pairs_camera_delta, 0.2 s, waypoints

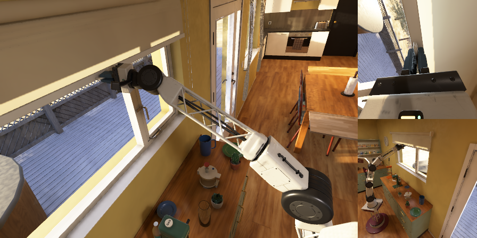R -275 -159 713, -98 -12 18, -1 -81 -58, 8. Camera 2142, -10 -83 -55

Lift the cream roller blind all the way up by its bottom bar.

position x=-4 y=-26 z=-17 rotation rx=-0.6 ry=-0.8 rz=+2.7 grip=-8
